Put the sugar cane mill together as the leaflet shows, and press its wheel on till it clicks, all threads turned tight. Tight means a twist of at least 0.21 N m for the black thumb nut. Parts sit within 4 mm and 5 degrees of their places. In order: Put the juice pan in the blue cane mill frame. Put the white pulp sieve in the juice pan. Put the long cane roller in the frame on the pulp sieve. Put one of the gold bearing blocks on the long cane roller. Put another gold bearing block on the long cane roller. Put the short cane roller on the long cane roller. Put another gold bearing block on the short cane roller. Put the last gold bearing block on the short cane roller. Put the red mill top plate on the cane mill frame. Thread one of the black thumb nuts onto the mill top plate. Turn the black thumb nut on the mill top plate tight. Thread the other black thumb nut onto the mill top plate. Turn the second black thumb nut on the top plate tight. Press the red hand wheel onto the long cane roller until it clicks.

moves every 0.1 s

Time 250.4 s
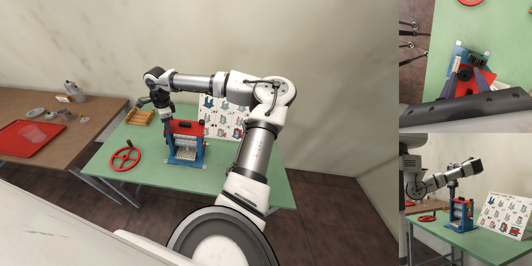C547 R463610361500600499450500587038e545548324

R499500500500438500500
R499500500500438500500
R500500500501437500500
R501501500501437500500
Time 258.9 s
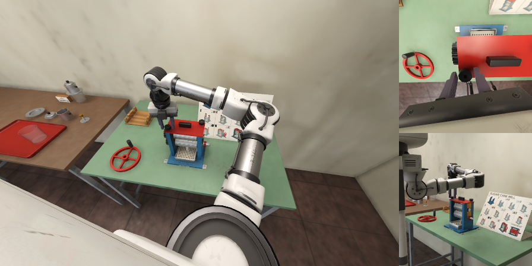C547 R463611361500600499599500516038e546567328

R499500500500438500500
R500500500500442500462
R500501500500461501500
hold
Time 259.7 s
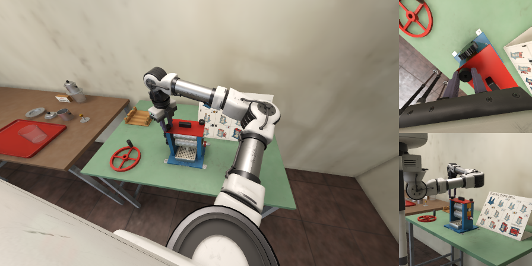C547 R463611361500600499559501581028e546566328

R501499501500524499500
R501499501500547499500
R501499501500560500500
R501499501500563499500
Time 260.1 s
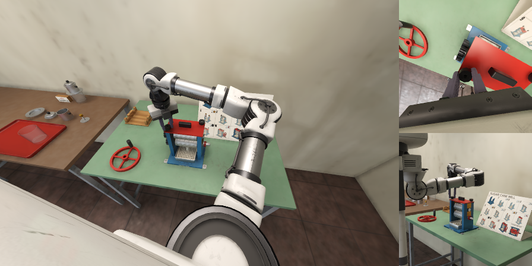C547 R463611361500600499591501541028e546564328

R501499501500563499500
R500499501501564499500
R500499501501564499500
R500499501501564499500
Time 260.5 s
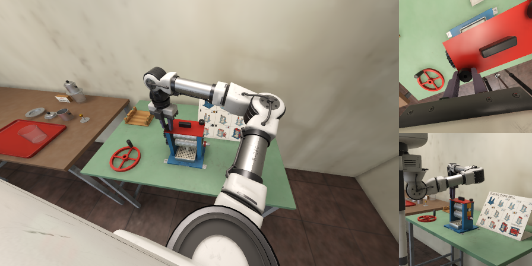C547 R463611361500600499590500456028e546560327

R500499501500563499500
R500499501500563499500
R500499501500564499500
R500499501500564499500
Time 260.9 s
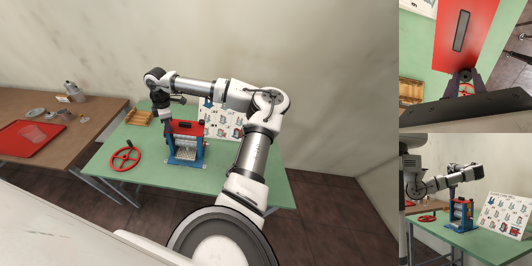C547 R463611361499600499525499403028e546554326

R500499501500563499500
R500499501500563499500
R500499501500564499500
R500499501500564499500e498497500
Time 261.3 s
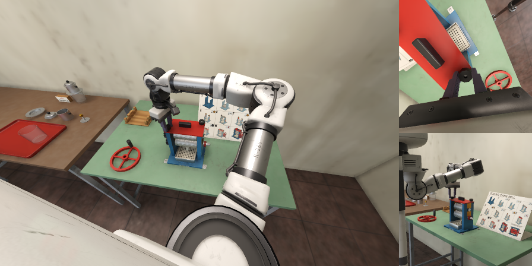C547 R463611361500600499442499419028e546548324

R500499502500563500500
R500499502500563500500e500502501
R500499502500564500500e500500500
R500498502500564500500e499497499
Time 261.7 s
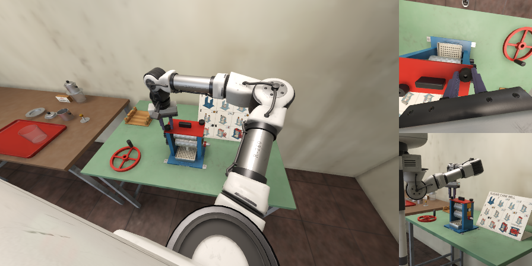C547 R463611361500600499402500481028e546549324

R500498502501564499500e500502501
R500498502501563499500
R500498502501563499500e499499500
R500498501500564499500e500501500
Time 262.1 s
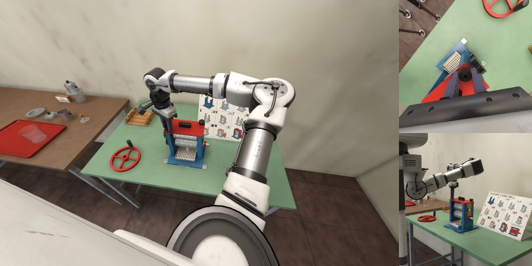C547 R463611361500600499429500571027e546548324

R500498501500564499500
R500498501500559499511
R500498501500539499500
R500498501500517499500
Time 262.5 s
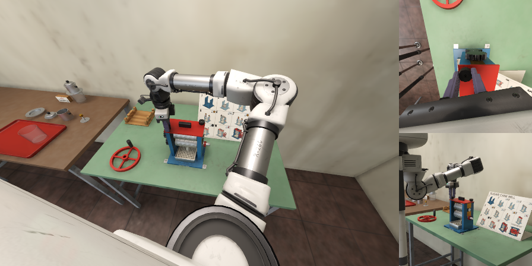C547 R463611361499600500497500600027e545546323

hold
hold
hold
hold
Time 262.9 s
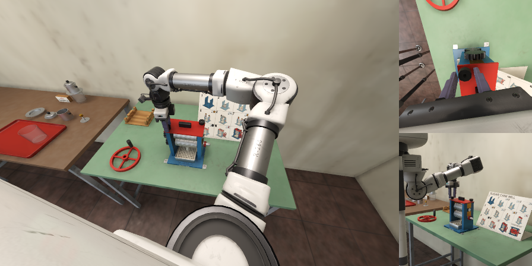C547 R463610361500600500500500600038e545545323

hold
R500500500500477500500
R500500500500454500500
R500500500500441500500e504518505
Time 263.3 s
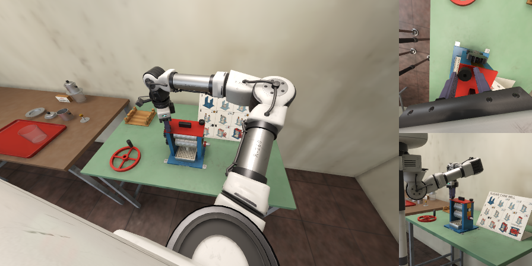C547 R463610361500600500461500592038e545547324

R500501500500440500500
R500500500500440500500
R500500500500440500500
R500500500500440500500
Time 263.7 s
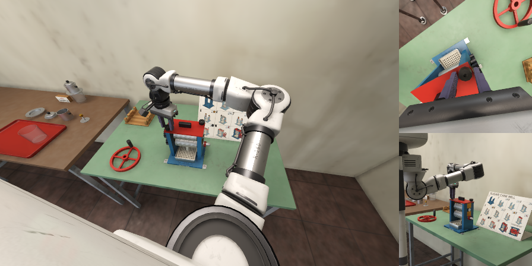C547 R463610361500600500405500532038e546554325

R500500500500440500500
R500500500500440500500e502515503
R500500500500440500500
R500501500500440500500
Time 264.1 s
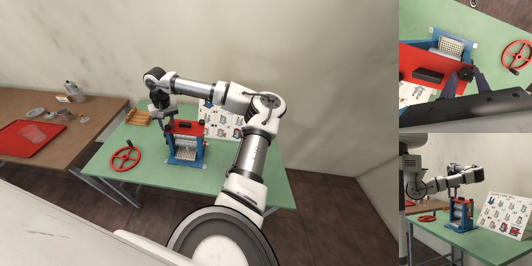C547 R463611361500600500408500461038e546559327

R500500500500440500500
R500500500500440500500
R500500500500440500500
R500500500500440500500
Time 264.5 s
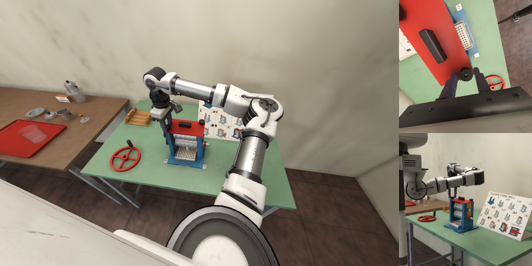C547 R463611361500600500478500403038e546563328

R500500500500440500500e500512502
R500500500500440500500
R500500500499444500462
R500500500500463500500
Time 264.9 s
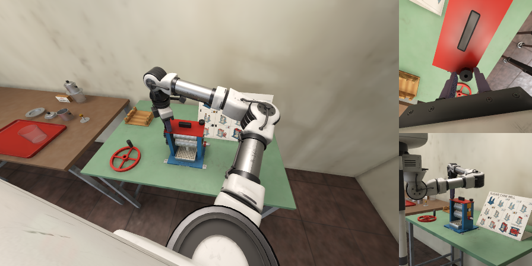C547 R463611361500600500547500412038e546567328

R500500500500485500500
hold
hold
hold
R500500501500504500500
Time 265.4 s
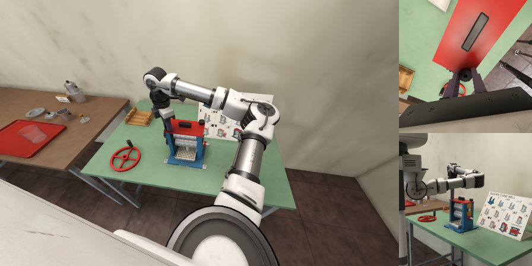C547 R463611361500600500559500419028e546567328

R500500501500523500500
R500500501500544500500
R500500501500556500500
R500500501500559500500e500493499
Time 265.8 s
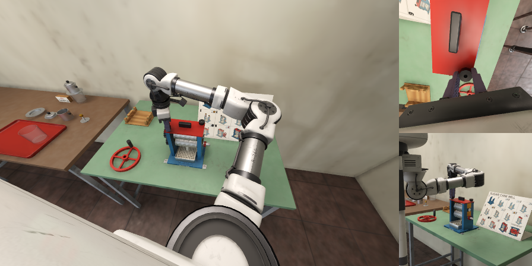C547 R463611361500600500514500401028e546565328

R499500501500560500500
R499500501500560500500
R500500501500560500500
R500500502500560500500
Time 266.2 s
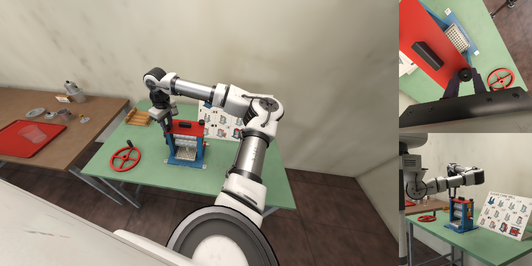C547 R463611361500600500437500422028e547562327

R500500502500560500500
R500500502500560500500
R500500502500561499500e499490498
R500500502500558499500
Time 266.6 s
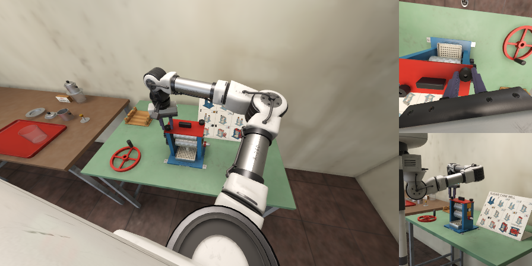C547 R463611361500600499400500493028e547557326

R500500502501546499500
R500500502501532499500
R501500502500524499500
R501500502500521500500
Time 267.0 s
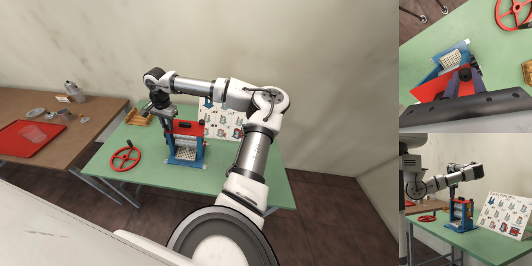C547 R463611361500600499409500542028e546554326

R501500502500515500500
hold
hold
hold
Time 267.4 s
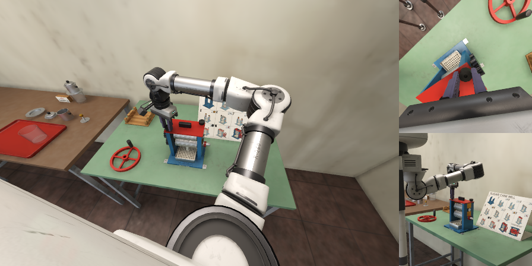C547 R463611361500600499415500553028e546553325

R501500502500508499500
R501500502500514499500
R501500502501512499500
hold
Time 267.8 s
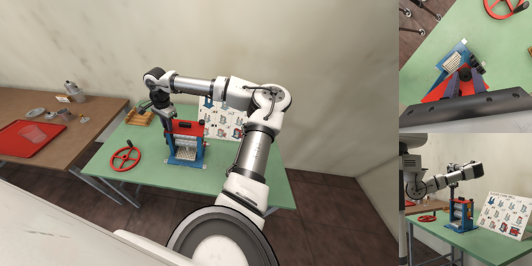C547 R463611361500600499421500562028e546553325

hold
R500500500500500500500
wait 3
R500500500500500500517
hold
hold
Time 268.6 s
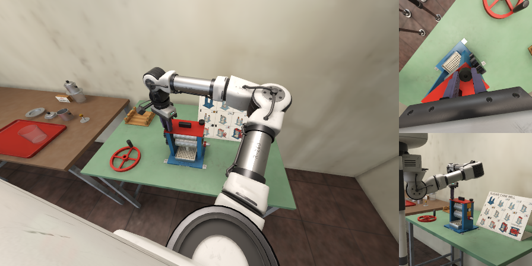C547 R463611361500600499422500562027e546552325

hold
hold
hold
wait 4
R500488501500502500500
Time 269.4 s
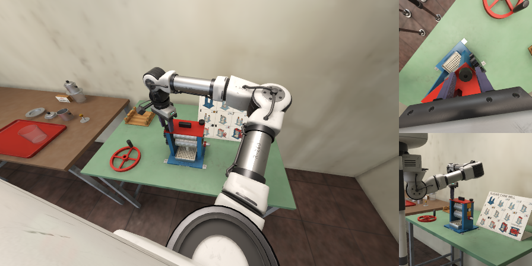C547 R463611361500600499422500562044e546552325

R499476502
R491469500
R481474497500500499509
R464485496
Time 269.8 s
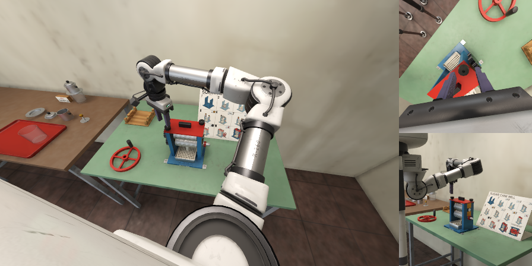C547 R459601361500600499423500563044e542547325

R451498494501501499500
R444515494504501497500
R443529494508502494500
R446540495510503492500
